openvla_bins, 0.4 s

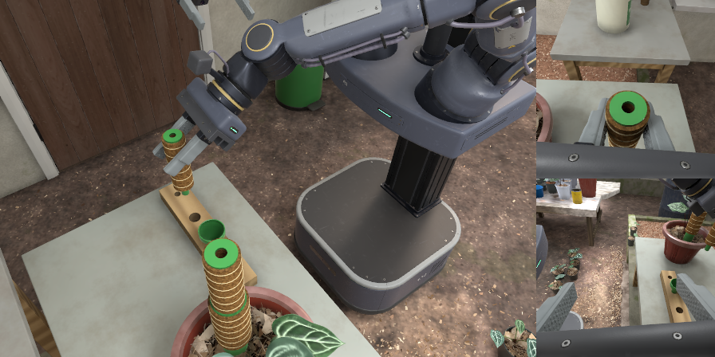R -87 -326 905, 51 83 -22, -78 34 -52, 110. L -153 -30 683, -70 70 14, -53 -64 56, 33. Camera 814, 0 -66 -75

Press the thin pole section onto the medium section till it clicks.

128 128 128 128 128 128 255 150 133 54 127 118 116 0
